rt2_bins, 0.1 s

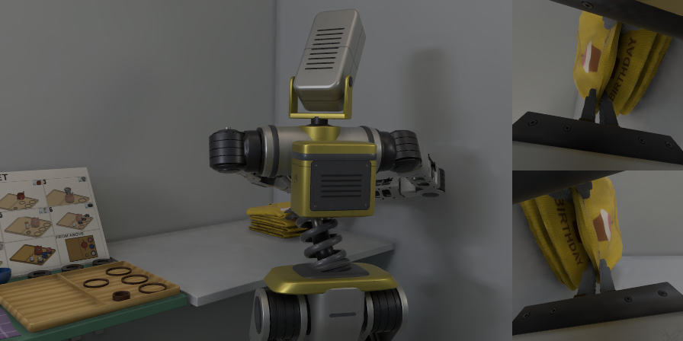R 635 -157 83, 77 47 -43, 36 24 90, 8. L 574 -66 83, 77 47 -44, -36 -25 -90, 8. Base. Camera -1159 382 432, 98 -18 -11, -18 -98 1

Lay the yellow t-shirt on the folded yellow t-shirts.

0 127 128 128 127 129 128 244 127 127 128 127 128 128 244 128 128 128
